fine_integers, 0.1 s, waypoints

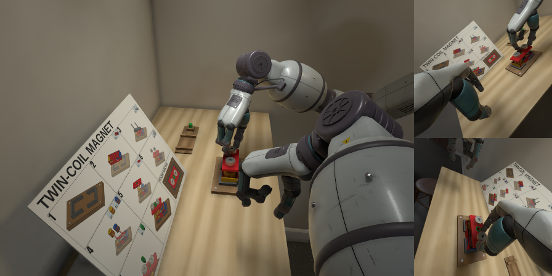R 636 -216 93, 2 0 -100, 40 92 1, 14, tips 22 34 153, 23 82 155, 8 54 91. L 521 58 153, 1 0 -100, -98 18 -1, 29, tips 22 -24 154, 22 -92 155, 9 -54 92. Base. Camera 523 478 570, 22 -81 -54, -96 -27 0
63624,-21640,9341,6301,30596,56,1409,2187,3360,15321,2295,8214,15453,831,5405,9099,52084,5840,15313,-20123,24066,-44,2884,2182,-2372,15351,2166,-9179,15479,868,-5412,9236,0,0,0

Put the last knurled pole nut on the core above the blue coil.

63606,-21632,9363,6460,30652,220,0,2191,4279,15115,2388,7465,15255,839,5394,8639,52013,5898,15360,-20124,24071,-55,2935,2190,-2359,15352,2171,-9243,15476,864,-5474,9194,-58,-29,-3
